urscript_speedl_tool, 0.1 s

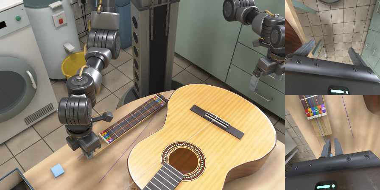R -176 779 469, 1 100 0, 68 0 -73, 13. L 452 751 750, 0 100 0, 91 0 41, 110. Base. Camera 1589, 0 74 68, 100 1 0

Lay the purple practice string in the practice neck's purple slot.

speedl(in_tool([0.002, 0.161, 0.013, 0.00, 0.00, -0.17]), a=5) # right
rq_move(225) # right
speedl(in_tool([0.000, 0.000, 0.000, 0.00, 0.00, 0.00]), a=5) # left
rq_move(0) # left
set_base([0.000, 0.000, 0.00])
